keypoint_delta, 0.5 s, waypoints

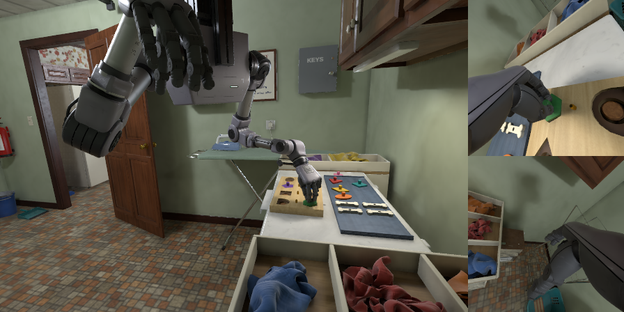R -76 -28 342, 0 100 0, 64 0 -76, 96, tips 15 -12 123, 26 105 124, 5 106 125, -16 106 122, -40 102 103. L 286 403 912, 12 99 -2, -24 4 97, 7, tips 15 -36 124, 21 -57 125, 5 -59 125, -12 -43 56, -28 -40 51. Base. Camera 460, -1 22 97, 100 5 0

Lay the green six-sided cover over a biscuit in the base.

R500500500 L518507504474502488470503502t503477490i499513495m500511495r500500500l500501501 B500500500
